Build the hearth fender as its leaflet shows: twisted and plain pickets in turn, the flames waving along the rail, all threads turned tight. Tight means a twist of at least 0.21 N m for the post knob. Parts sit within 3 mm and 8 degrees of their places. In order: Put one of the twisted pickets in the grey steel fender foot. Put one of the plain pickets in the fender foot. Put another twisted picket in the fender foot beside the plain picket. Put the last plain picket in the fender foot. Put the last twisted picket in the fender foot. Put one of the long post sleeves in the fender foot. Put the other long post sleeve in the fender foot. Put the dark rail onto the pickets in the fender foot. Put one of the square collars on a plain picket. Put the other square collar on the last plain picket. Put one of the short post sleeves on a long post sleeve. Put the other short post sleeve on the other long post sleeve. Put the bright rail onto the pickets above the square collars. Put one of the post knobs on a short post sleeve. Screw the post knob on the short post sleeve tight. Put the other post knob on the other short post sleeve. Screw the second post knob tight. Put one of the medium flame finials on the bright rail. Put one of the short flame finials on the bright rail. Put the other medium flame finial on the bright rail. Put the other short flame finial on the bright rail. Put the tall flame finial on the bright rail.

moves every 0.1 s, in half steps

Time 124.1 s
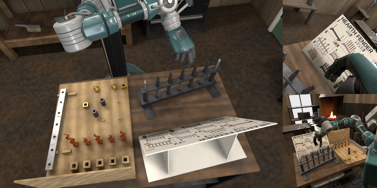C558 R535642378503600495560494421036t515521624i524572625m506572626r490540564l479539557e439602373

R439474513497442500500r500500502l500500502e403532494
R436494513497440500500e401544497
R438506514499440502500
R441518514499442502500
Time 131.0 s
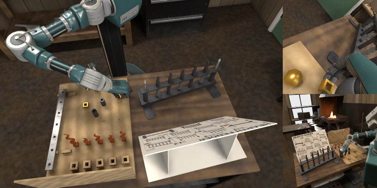C558 R469698371502600494593501538019t515529624i524563625m506563625r490540563l479539556e374634395

R511458508500512500500t501516495r500500497l501501498
R529440518500522500500l500500498
R548430530498532499500r500500497l500500498
R566428538498540499500l500500498
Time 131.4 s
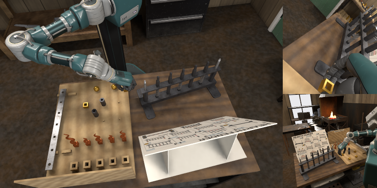C558 R476685375501600493598500520019t515529624i524563625m507563625r490540560l479539554e374634395

R576430538500546500500
R583434535500550500500r500501498l500501498
R584436534500552500500
R587438531501554498500
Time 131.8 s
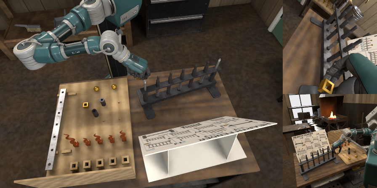C558 R494671382498600493599501484019t515529624i524563625m507563625r490541558l479540552e387634384

R590440526501556498500r500501499l500501499e618478430
R591442521500556500500
R591442517500556500500
R595446512500556500500r499501499
